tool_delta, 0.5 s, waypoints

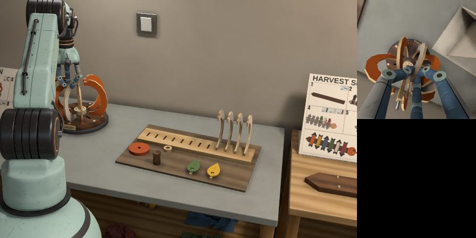R -394 644 1523, 1 100 -4, -97 1 23, 0, tips 0 -11 146, 4 4 145, -5 4 145. Base. Camera 831, 1 45 89, 100 -3 0

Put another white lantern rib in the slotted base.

R502501503500499500499t500501500i499500500m501500500 B500500500
